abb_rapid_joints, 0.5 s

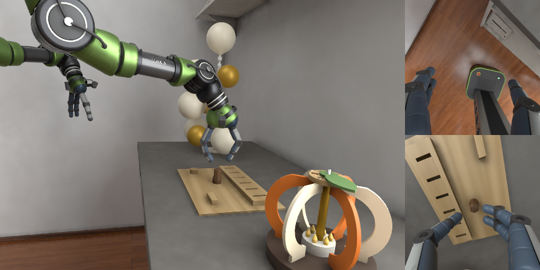R joints 3 9 73 -28 -51 -134, 572 -284 888, 1 -1 -100, -80 60 -1, 36, tips 0 -27 145, 12 26 146, -12 26 146. L joints 30 -18 110 41 -102 71, 346 282 945, 11 -1 -99, 14 -99 2, 126, tips 0 75 145, 12 -74 147, -12 -74 147. Torso joints 814. Camera 44 -842 1098, 62 76 -19, 78 -63 5
T_ROB_R: MoveAbsJ [2.6,9.4,73.4,-28.2,-51.2,-133.7], vmax, fine, tool0;
T_ROB_R: g_MoveTo 36.1;
T_ROB_R: Set_thumb [0.0,-27.3,145.3];
T_ROB_R: Set_index [11.5,25.9,146.3];
T_ROB_R: Set_middle [-11.5,26.0,146.2];
T_ROB_L: MoveAbsJ [30.0,-17.7,110.4,41.1,-102.0,71.5], vmax, fine, tool0;
T_ROB_L: g_MoveTo 126.1;
T_ROB_L: Set_thumb [0.0,75.2,145.4];
T_ROB_L: Set_index [11.5,-74.1,146.5];
T_ROB_L: Set_middle [-11.5,-74.1,146.5];
Set_torso [814.2];

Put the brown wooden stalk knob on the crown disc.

T_ROB_R: MoveAbsJ [2.8,9.5,72.2,-26.1,-48.9,-137.6], vmax, fine, tool0;
T_ROB_R: g_MoveTo 35.9;
T_ROB_R: Set_thumb [0.0,-27.3,145.2];
T_ROB_R: Set_index [11.5,25.7,146.3];
T_ROB_R: Set_middle [-11.5,26.0,146.1];
